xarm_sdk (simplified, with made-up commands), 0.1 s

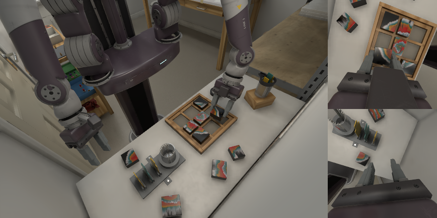R 338 -342 175, 39 -7 -92, 51 -81 28, 46. L 445 108 81, 6 -39 -92, -99 -13 -1, 48. Base. Camera 652 -283 611, -54 34 -77, 64 76 -12
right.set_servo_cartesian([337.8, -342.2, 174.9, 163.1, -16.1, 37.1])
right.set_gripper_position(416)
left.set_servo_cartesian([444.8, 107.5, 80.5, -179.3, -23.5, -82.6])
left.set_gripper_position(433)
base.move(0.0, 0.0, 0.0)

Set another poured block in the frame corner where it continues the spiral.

right.set_servo_cartesian([337.3, -341.8, 174.9, 163.2, -16.1, 37.1])
left.set_servo_cartesian([453.8, 127.2, 63.3, -180.1, -23.2, -89.4])
left.set_gripper_position(353)
base.move(0.0, 0.1, 0.0)
